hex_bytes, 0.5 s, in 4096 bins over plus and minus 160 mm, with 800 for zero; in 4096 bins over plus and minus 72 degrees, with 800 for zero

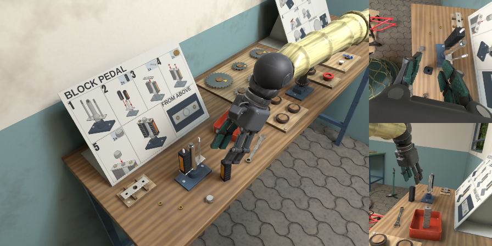R 78 544 499, -44 87 -22, -44 1 90, 50. Camera 667, -4 66 75, 100 6 0

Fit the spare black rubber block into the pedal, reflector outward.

71881C9918088017F38E8
